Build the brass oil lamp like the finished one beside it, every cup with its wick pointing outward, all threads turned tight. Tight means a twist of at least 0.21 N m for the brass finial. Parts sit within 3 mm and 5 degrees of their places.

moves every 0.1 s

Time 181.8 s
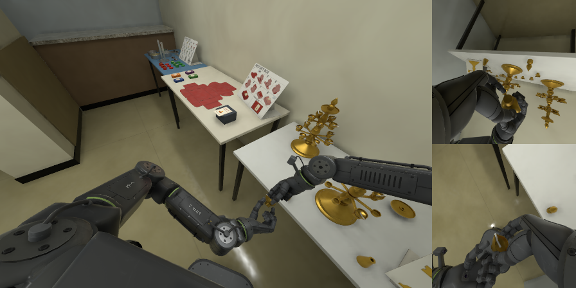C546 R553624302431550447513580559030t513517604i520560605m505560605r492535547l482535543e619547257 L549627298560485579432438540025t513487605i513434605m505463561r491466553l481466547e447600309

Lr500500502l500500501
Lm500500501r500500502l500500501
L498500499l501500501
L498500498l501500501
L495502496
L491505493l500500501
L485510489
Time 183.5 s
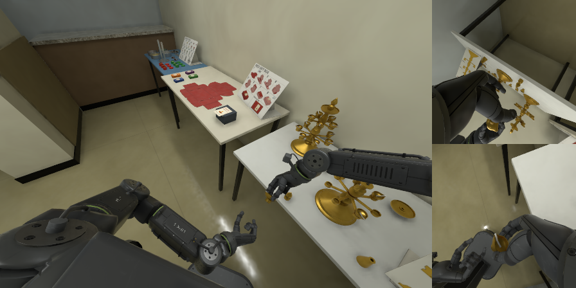C546 R553624306447561442506571570030t513517604i520560605m505560605r492535547l482535543e615544262 L533645293538515591418461541025t513487605i513434605m505463562r491466555l482467549e435609297

R484505499514480493500 L479523501479487496500
R483505499515480493500 L479524502478487496500
R483506498515481494500e493503509 L478524502478486495500
R482506498516481494500e495506507 L477524503478486495500
R482506497517481495500e494503507 L476524504479486495500
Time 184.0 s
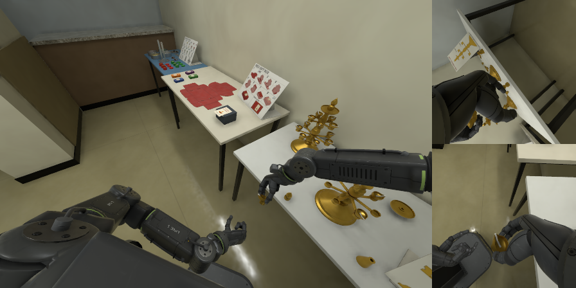C546 R548628306469577444491556582030t513517604i520560605m505560605r492535547l482535543e612544267 L524656294523541588409478534025t513487605i513434605m505463562r491466555l482467549e428609293

R480506497517482495500 L476523505479487496500
R479507497518483496500 L475523505479487496500
R478507496519483496500 L475522506478487495500
R477509495520484496500 L474521506478486495500
R474509495520485496500 L473520507478486495500
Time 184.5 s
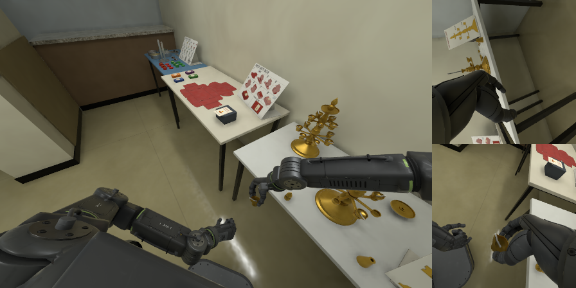C546 R540631306487591460473536589030t513517604i520559605m505560605r492535547l482535543e608543271 L514666296511565575402493521025t513487605i513434605m505463562r491466555l482467549e420607290

R472510494521487497500 L473518508479486496500
R468511494522488497500 L471517508479487496500
R465512493523489497500 L471516508479487496500
R462512493524490497500 L470514508478487495500e481483501
R459511491524491497500 L470512509478486495500e481481502
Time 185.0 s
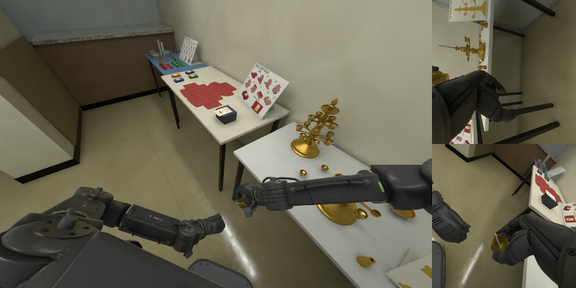C546 R528636305498599487458511590030t513517604i520559605m505560605r492535547l482535543e604554275 L502673299503584554400502503025t513487605i513434605m505463562r491466555l482467549e412602289

R462508491521493498500 L469509510478486495500
R474505493514496499500 L469507510478486495500
L468504510479487495500
L468502510479487496500
L467498510479486496500
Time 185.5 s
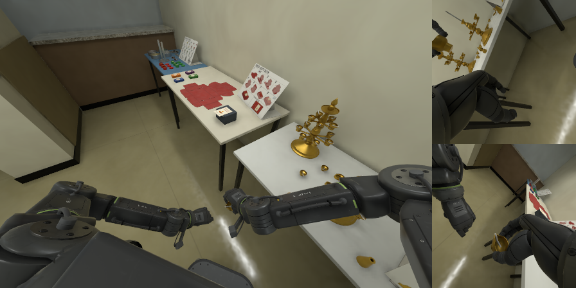C546 R518638303500600506453495588030t513517604i520559605m505560605r492535547l482535543e598564278 L490677303502596526402507483025t513487605i513434605m505463562r491466555l482467549e404594289

L467495510478486496500
L466492510478486495500
L466489510478487495500
L466485510479487495500
L466482509479487496500
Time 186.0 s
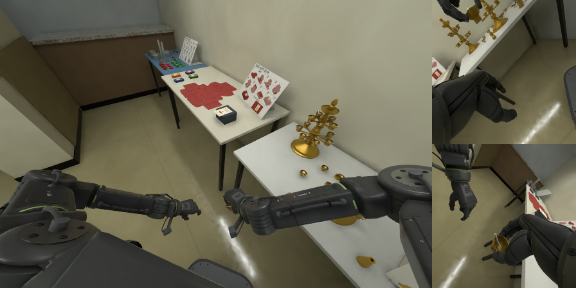C546 R518639303500600506453495588030t513517604i520559605m505560605r492535547l482535543e599564278 L476674306506600497407504463025t513487605i513434605m505463562r491466555l482467549e397581291

L470482508482488496500
L480486505488492497500
L490492502
L497497500497498500500
hold
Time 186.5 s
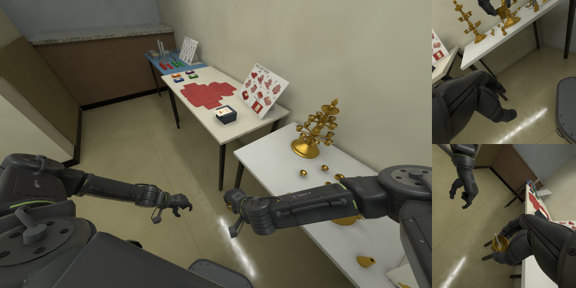C546 R518639303500600506453495588030t513517604i520559605m505560605r492535547l482535543e599564278 L468669308511598481412501453025t513487605i513434605m505463562r491466555l482467549e395571294

R500499499
hold
hold
R500496499 L500496498
R501488499e500488500 L501488498e500489501
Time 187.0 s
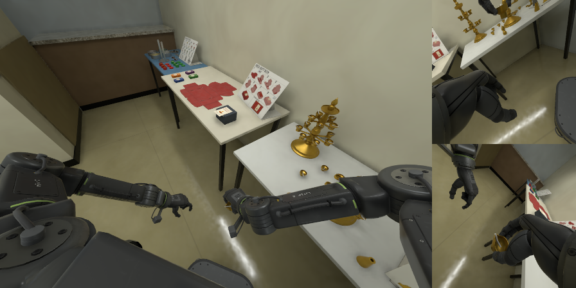C546 R518638303500600506453495588030t513517604i520559605m505560605r492535547l482535543e598564278 L468669308510598481412500452025t513487605i513434605m505463562r491466555l482467549e395571294

R501479499e500479500 L501479498e500479501
R501470498e500470500 L501470499e501471502
R500465498e501467500 L500466499e500467502
R500467498e501468500 L500467499e500468501
R500469499e500470500 L500469499e500470501
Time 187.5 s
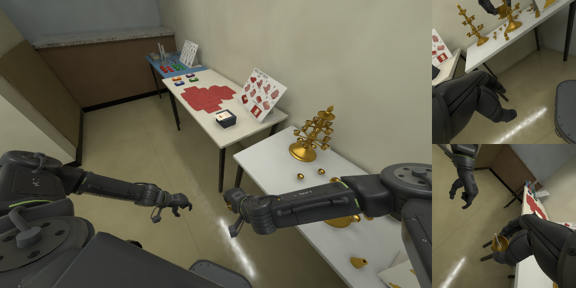C546 R518637303500600506453495588030t513517604i520559605m505560605r492535547l482535543e599564278 L468668308510598481412500452025t513487605i513434605m505463562r491466555l482467549e395571294

R501474499e500473500 L500474499e502474501
R501481499e499479500 L501481499e502480501
hold
hold
hold
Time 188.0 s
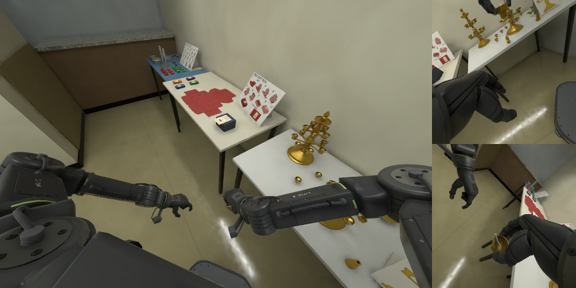C546 R518638303500600506453495588030t513517604i520559605m505560605r492535547l482535543e598564278 L468669308510598481412500452025t513487605i513434605m505463562r491466555l482467549e395571294

hold
hold
B503496501
B507489502
B512480503
B517472504
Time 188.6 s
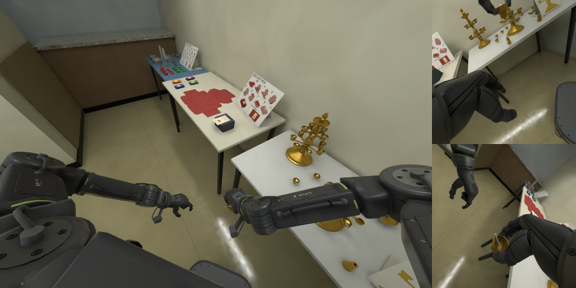C546 R519638303500600506453495588030t513517604i520559605m505560605r492535547l482535543e599564277 L469669308511598481412500452025t513487605i513434605m505463562r491466555l482467549e396571295

B523465506
B527459507
L500500499 B530453508
Ri500494499m499493498r499501500 B533449509
B536445510
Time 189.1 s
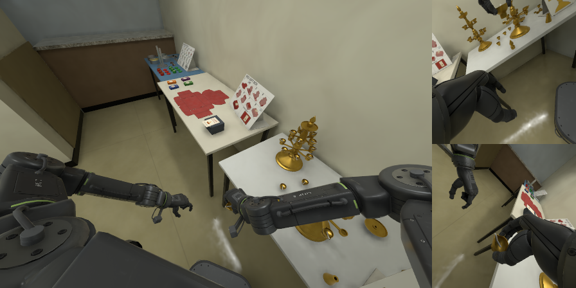C546 R519638303500600506453495588030t513517604i520559605m505560605r491536547l482535543e596564277 L468669308510598481412500452025t513487605i513434605m505463562r491466555l482467549e393571294

B538442510
B538441510
B538441510
B538442510
B536444510
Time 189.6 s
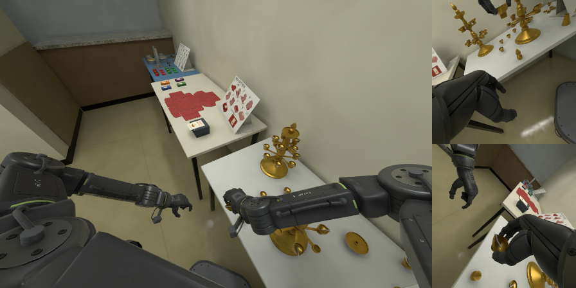C546 R518638303500600506453495588030t513517604i520559605m504560605r491536547l482535543e595564277 L468669308510598481412500452025t513487605i513434605m505463562r491466555l482467549e392571294

B534448509
B531452508
B528457507
B523464506
B519471505
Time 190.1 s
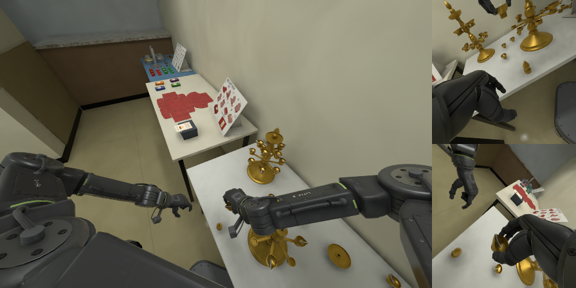C546 R518638303500600506453495588030t513517604i520559605m504560605r491536547l482535543e595564277 L467669307510598481412499452025t513487605i513434605m505463562r491466555l482467549e392571293

B514478504
B509486502
hold
hold
hold
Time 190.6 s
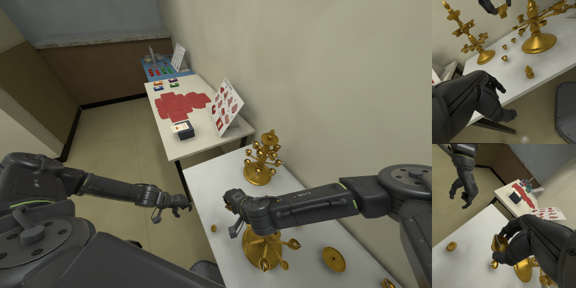C546 R518638303500600506453495588030t513517604i520559605m504559605r491536547l482535543e598564278 L468669308510598481412500452025t513487605i513434605m505463562r491466555l482467549e395571294

R506505488501500500500 B500500500
R515511477502499500500
R523518463503499500500
R526522454503499499500
R528522449e532538454
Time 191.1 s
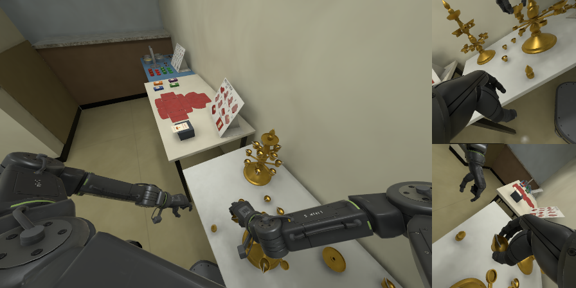C546 R524644292501600509452492587029t513517604i520559605m504559605r491536547l482535543e604570272 L468669308510598481412500452025t513487605i513434605m505463562r491466555l482467549e395571294

R530520449502500499500e537541439
R531519457501501499500e536534436
R530517466
R521512479
hold
